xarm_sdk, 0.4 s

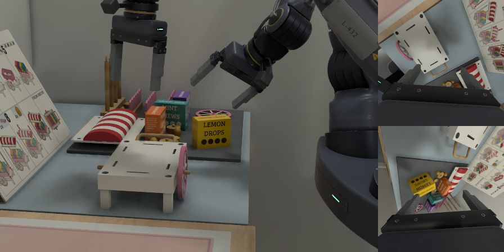R 391 -164 157, 58 -45 -68, 82 29 50, 110. L 569 -58 205, 8 2 -100, 71 -71 4, 102. Base. Camera 546 1111 444, -7 -96 -28, -100 7 2
right.set_servo_cartesian([391.4, -164.0, 157.2, 143.8, 32.3, 88.4])
right.set_gripper_position(848)
left.set_servo_cartesian([568.6, -58.2, 205.0, 177.7, -4.2, 45.2])
left.set_gripper_position(789)
base.move(0.0, 0.0, 0.0)

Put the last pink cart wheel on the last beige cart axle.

right.set_servo_cartesian([382.5, -239.4, 150.0, 147.4, 20.7, 76.3])
left.set_servo_cartesian([535.2, -91.9, 176.9, 178.7, -1.8, 62.4])
base.move(0.1, 0.1, 0.0)
